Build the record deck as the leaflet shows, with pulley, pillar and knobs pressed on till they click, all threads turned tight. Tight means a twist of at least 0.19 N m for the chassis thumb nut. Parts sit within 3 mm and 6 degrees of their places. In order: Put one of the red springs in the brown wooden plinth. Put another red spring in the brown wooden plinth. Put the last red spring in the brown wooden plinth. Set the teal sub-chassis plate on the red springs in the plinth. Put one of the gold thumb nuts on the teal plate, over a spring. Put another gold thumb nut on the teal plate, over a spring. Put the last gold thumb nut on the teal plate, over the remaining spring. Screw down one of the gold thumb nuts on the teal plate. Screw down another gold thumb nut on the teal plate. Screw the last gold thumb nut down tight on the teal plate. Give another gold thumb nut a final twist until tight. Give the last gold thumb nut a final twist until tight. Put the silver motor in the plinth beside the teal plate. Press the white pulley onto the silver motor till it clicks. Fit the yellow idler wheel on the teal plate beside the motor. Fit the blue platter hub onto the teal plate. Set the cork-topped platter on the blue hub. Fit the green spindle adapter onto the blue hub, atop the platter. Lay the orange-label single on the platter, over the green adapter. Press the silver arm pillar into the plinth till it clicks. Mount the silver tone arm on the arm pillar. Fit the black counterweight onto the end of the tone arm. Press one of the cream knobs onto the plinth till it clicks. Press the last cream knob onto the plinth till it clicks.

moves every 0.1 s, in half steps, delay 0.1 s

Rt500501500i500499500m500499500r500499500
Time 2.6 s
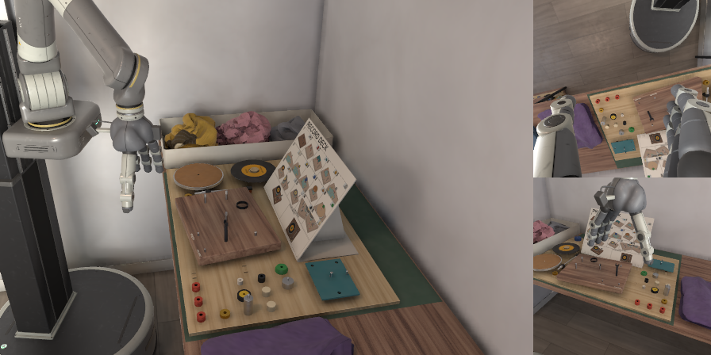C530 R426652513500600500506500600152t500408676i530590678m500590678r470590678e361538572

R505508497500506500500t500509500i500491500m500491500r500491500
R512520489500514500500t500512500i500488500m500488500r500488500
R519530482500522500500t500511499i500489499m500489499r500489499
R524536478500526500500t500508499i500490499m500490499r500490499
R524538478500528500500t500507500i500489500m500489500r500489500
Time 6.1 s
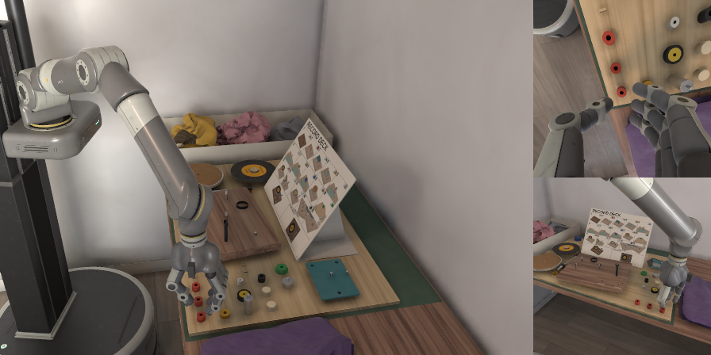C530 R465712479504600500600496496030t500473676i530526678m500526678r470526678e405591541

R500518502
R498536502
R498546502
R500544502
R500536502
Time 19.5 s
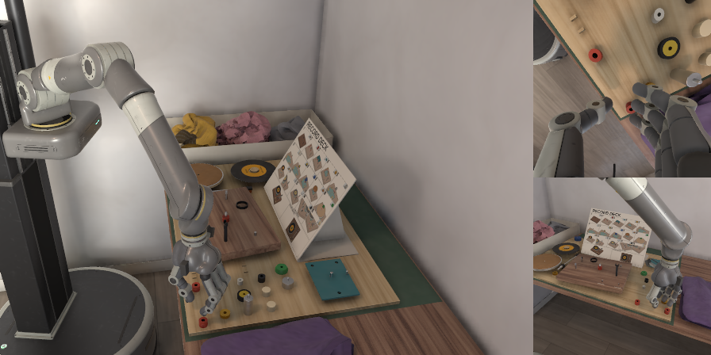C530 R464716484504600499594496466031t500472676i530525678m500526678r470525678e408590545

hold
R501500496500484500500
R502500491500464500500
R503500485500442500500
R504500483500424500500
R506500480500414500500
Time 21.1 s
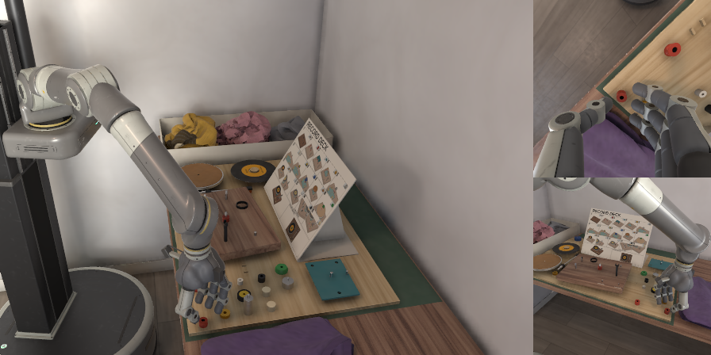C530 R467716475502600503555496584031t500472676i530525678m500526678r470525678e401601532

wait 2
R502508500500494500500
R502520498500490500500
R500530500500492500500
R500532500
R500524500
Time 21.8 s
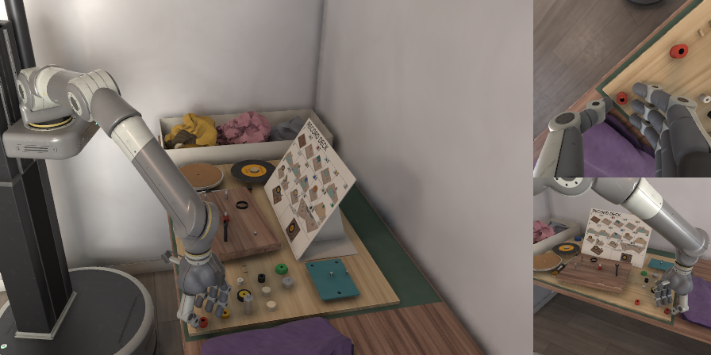C530 R467721475502600503550496586031t500472676i530525678m500526678r470525678e402606531

R500516500
R500506500
hold
hold
Rt500506500i500495500m500496500r500495500
hold
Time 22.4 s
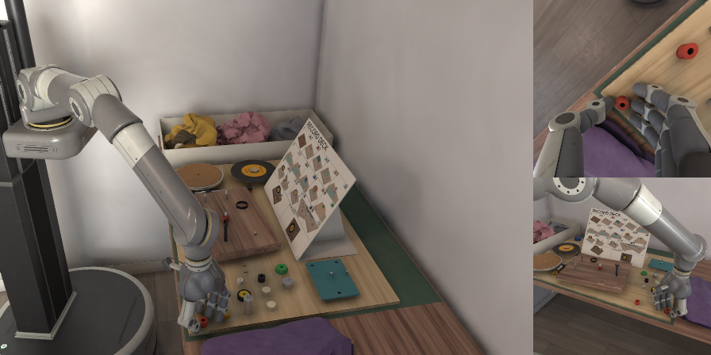C530 R467724475502600503550496586030t500472676i530525678m500526678r470525678e402607531

Ri500495500m500496500r500495500
Rt500506500i500495500m500496500r500495500
Rt500505500i500495500m500496500r500495500
Rt500502500i500495500m500495500r500495500
Rt500500499i500495500m500501500r500495500
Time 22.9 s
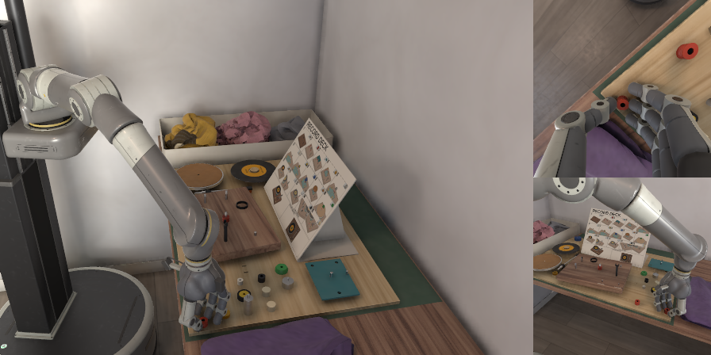C530 R467724475502600503550496586019t500479676i530517678m500521678r470517678e402607531

Ri500495500m500501500r500495500
Ri500495500r500495500
Ri500495500r500495500
Ri500495500r500495500
Rt500501500i500499500m500498500r500499500
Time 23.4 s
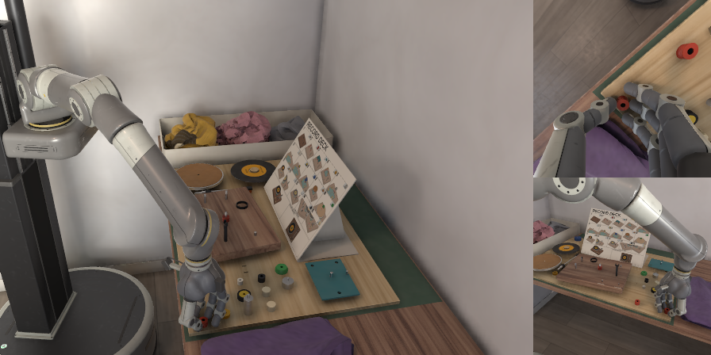C530 R467724475502600503550496586021t500478676i530510678m500522679r470510678e402607531

Rt500505499i500499499m500496499r500498499
Rt500510497i500497498m500493498r500497498
Rt500511496i500496498r500496498
Rt500510496i500496498m500491497r500496498
Rm500490497
Rt500507498
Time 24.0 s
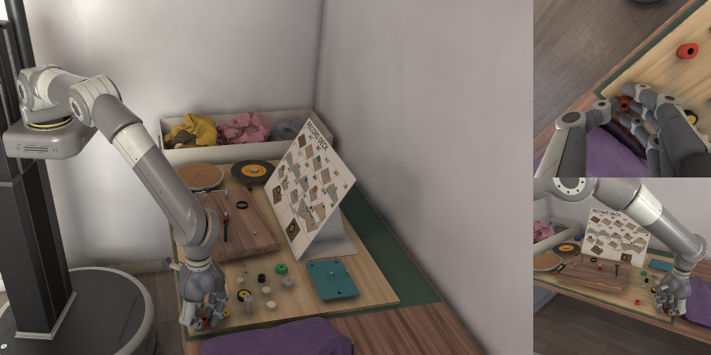C530 R467724475502600503550496586017t500483674i530505676m500523679r470505676e402607531

Ri500499500m500489497
hold
R500490500
R500474500
R494464511
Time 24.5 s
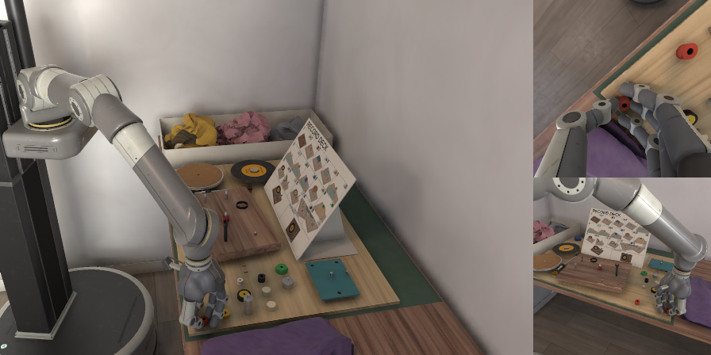C530 R467723475502600503550496586017t500483675i530504676m500523679r470504676e402605531

R486466532500496500500
R478470558500492500500
R469472584500492500500
R465472602500490500500
R464472616502488502500i500499500m500488496r500499500
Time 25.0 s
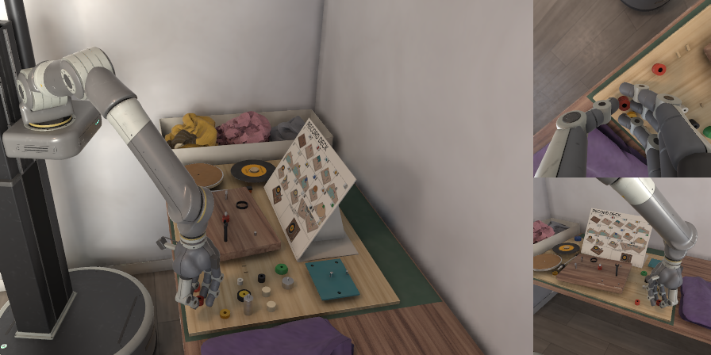C530 R462715487502600503546497589017t500483675i530504676m500523679r470504676e398589536

R466476626502486502500
R469478630502486502500
R473480631500486502500
R480480631500486502500
R486482632502486502500
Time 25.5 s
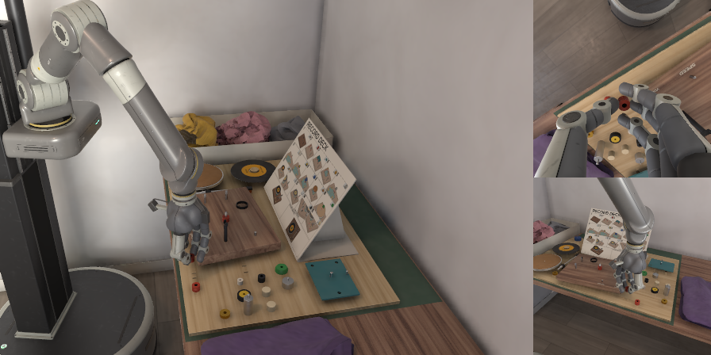C530 R453708520502600503535497594017t500483675i530503676m500523679r470504676e393566550

R490484633502486502500
R494486632502486502500
R500486633500486502500
R504488632500486502500
R508490631502486502500
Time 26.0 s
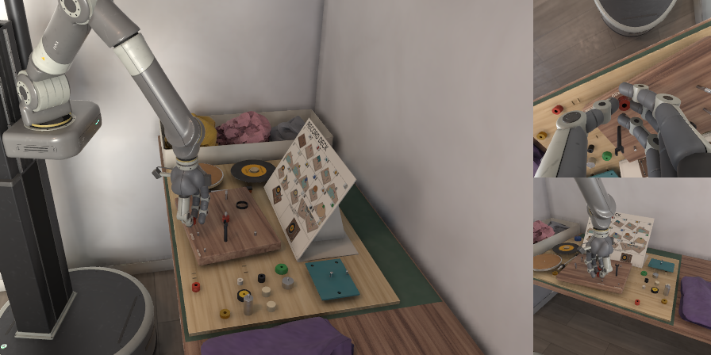C530 R451704557501600503522497597017t500483675i530503676m500523679r470504676e393555567

R513492624502486500500
R516494611500488500500
R515500595500490502500
R514504575502492502500
R512506553502494500500
